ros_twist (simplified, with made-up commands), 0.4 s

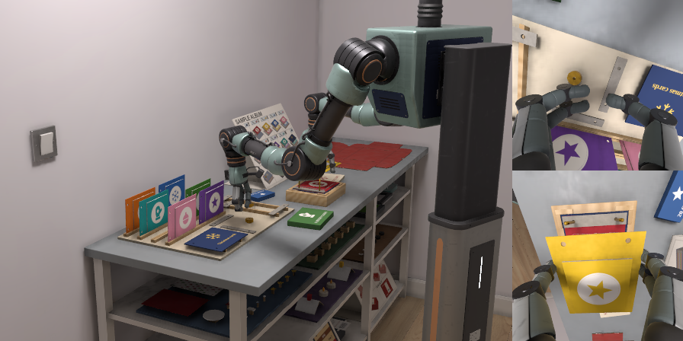R 627 -115 119, 0 0 -100, 90 43 0, 115, tips 0 -67 146, 12 64 147, -12 65 147. L 511 293 66, -9 -6 -99, -64 77 1, 20, tips 0 20 129, 12 -18 131, -12 -18 130. Base. Camera -1123 1437 741, 78 -57 -26, -59 -81 0

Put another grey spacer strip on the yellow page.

right_twist: {linear: {x: 0.000, y: 0.000, z: 0.000}, angular: {x: 0.00, y: 0.00, z: 0.00}}
right_gripper: {position: 0.100}
right_thumb: {thumb_x: 0.000, thumb_y: 0.000, thumb_z: 0.000}
right_index: {index_x: 0.000, index_y: 0.000, index_z: 0.000}
right_middle: {middle_x: 0.000, middle_y: 0.000, middle_z: 0.000}
left_twist: {linear: {x: -0.026, y: 0.052, z: -0.038}, angular: {x: 0.11, y: -0.19, z: -0.48}}
left_gripper: {position: 0.020}
left_thumb: {thumb_x: 0.000, thumb_y: 0.000, thumb_z: 0.000}
left_index: {index_x: 0.000, index_y: 0.000, index_z: 0.000}
left_middle: {middle_x: 0.000, middle_y: 0.000, middle_z: 0.000}
cmd_vel: {linear: {x: 0.000, y: 0.000}, angular: {z: 0.000}}
